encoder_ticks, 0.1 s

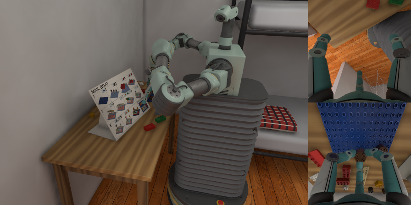R joints 98 51 -118 109 110 -80 20, 458 -282 54, 0 0 -100, 50 87 0, 25, tips 0 -18 146, 18 11 146, -19 11 147. L joints 87 63 -55 140 -124 145 -67, 300 286 257, 0 0 -100, 0 -100 0, 142, tips 0 82 147, 71 -41 147, -71 -41 147. Torso joints 251. Base. Camera 131 1223 714, 19 -88 -44, -98 -22 2
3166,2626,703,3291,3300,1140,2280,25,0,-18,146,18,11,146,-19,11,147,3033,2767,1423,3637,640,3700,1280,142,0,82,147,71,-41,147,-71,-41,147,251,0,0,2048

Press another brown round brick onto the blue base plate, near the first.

3147,2622,703,3288,3281,1155,2282,10,0,3,134,-9,-5,128,10,-5,128,3032,2768,1423,3638,640,3700,1280,142,0,82,147,71,-41,147,-71,-41,147,251,0,0,2048
